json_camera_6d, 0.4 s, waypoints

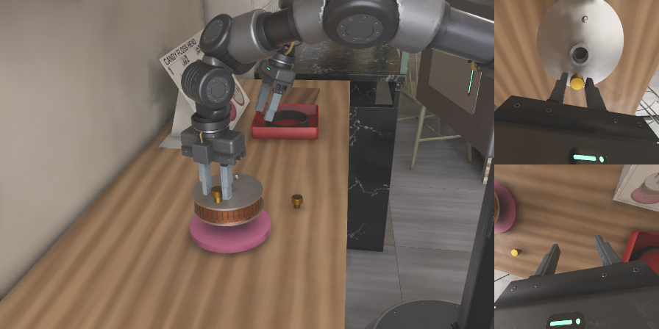R 44 -136 1177, -29 89 35, -27 -42 86, 66. L -58 48 886, 5 89 45, 89 17 -43, 33. Base. Camera 562, -5 -89 -45
{"right": {"position": [0.044, -0.136, 1.177], "rotation": [-0.920, -0.154, -0.361, -0.269, -0.424, 0.865], "gripper": 0.066}, "left": {"position": [-0.058, 0.048, 0.886], "rotation": [0.463, -0.422, 0.780, 0.885, 0.174, -0.432], "gripper": 0.033}, "base": [0.000, 0.000, 0.000]}

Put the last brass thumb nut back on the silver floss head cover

{"right": {"position": [0.044, -0.136, 1.177], "rotation": [-0.920, -0.154, -0.361, -0.269, -0.424, 0.865], "gripper": 0.066}, "left": {"position": [-0.058, 0.049, 0.886], "rotation": [-0.311, -0.419, 0.853, 0.950, -0.179, 0.258], "gripper": 0.033}, "base": [0.000, 0.000, 0.000]}
